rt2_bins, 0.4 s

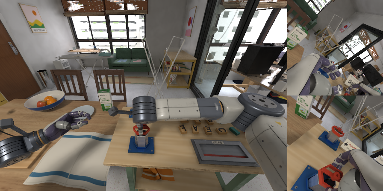R 481 39 978, 0 2 -100, 100 1 0, 47, tips 15 15 124, 24 77 126, 6 77 125, -10 42 56, -22 42 51. L 443 267 1053, 17 -98 0, -98 -17 0, 18, tips 15 -31 125, 24 -63 125, 6 -64 125, -10 -40 66, -22 -40 59. Camera 140 5 1372, 85 6 -53, 7 -100 0

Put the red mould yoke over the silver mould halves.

0 128 129 109 128 128 128 169 129 128 128 128 128 128 128 128 128 128 129 128 128 128 128 128 128 128 128 128 128 208 128 128 128 128 128 128 128 128 128 128 128 128 128 128 128
